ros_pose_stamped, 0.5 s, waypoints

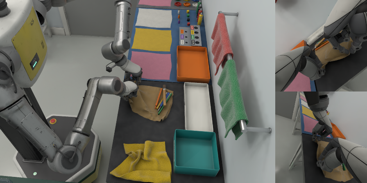R 500 19 39, 1 1 -100, 65 76 2, 0, tips 17 42 133, 18 57 134, 7 49 68, -11 46 60. L 519 129 25, 2 -1 -100, -99 10 -2, 0, tips 18 -44 133, 18 -59 134, 7 -49 68, -11 -46 60. Base. Camera 608 -766 1036, -5 64 -77, 100 7 0
right_pose: {position: {x: 0.4995, y: 0.0191, z: 0.0386}, orientation: {x: 0.346, y: 0.938, z: 0.008, w: 0.002}}
right_gripper: {position: 0.0000}
right_thumb: {thumb_x: 0.0173, thumb_y: 0.0423, thumb_z: 0.1331}
right_index: {index_x: 0.0180, index_y: 0.0570, index_z: 0.1335}
right_middle: {middle_x: 0.0073, middle_y: 0.0490, middle_z: 0.0676}
right_ring: {ring_x: -0.0107, ring_y: 0.0464, ring_z: 0.0598}
left_pose: {position: {x: 0.5188, y: 0.1287, z: 0.0246}, orientation: {x: -0.669, y: 0.743, z: -0.008, w: 0.005}}
left_gripper: {position: 0.0000}
left_thumb: {thumb_x: 0.0176, thumb_y: -0.0437, thumb_z: 0.1326}
left_index: {index_x: 0.0178, index_y: -0.0591, index_z: 0.1337}
left_middle: {middle_x: 0.0069, middle_y: -0.0488, middle_z: 0.0675}
left_ring: {ring_x: -0.0110, ring_y: -0.0464, ring_z: 0.0599}
base: {forward: 0.0000, left: 0.0000, turn_left: 0.000}

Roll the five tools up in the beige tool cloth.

right_pose: {position: {x: 0.4988, y: 0.0179, z: 0.0383}, orientation: {x: 0.346, y: 0.938, z: 0.007, w: 0.002}}
right_gripper: {position: 0.0011}
right_thumb: {thumb_x: 0.0182, thumb_y: 0.0580, thumb_z: 0.1269}
right_index: {index_x: 0.0200, index_y: 0.0430, index_z: 0.1274}
right_middle: {middle_x: 0.0073, middle_y: 0.0491, middle_z: 0.0676}
right_ring: {ring_x: -0.0108, ring_y: 0.0465, ring_z: 0.0598}
left_pose: {position: {x: 0.5190, y: 0.1286, z: 0.0254}, orientation: {x: -0.668, y: 0.744, z: -0.007, w: 0.002}}
left_gripper: {position: 0.0006}
left_thumb: {thumb_x: 0.0185, thumb_y: -0.0577, thumb_z: 0.1266}
left_index: {index_x: 0.0208, index_y: -0.0450, index_z: 0.1287}
left_middle: {middle_x: 0.0068, middle_y: -0.0488, middle_z: 0.0675}
left_ring: {ring_x: -0.0110, ring_y: -0.0464, ring_z: 0.0598}
base: {forward: 0.0000, left: -0.0001, turn_left: 0.000}
